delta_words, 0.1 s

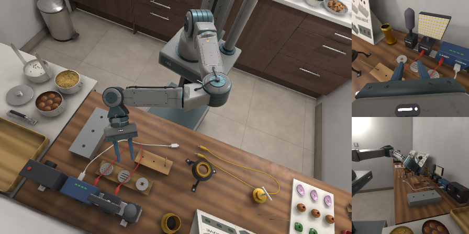R -81 752 221, 21 57 -79, -97 0 -25, 36. Base. Camera 881, 12 88 47, 99 -14 0

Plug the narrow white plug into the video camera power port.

R right 27 down 3 away 12 ccw 10 B500500500
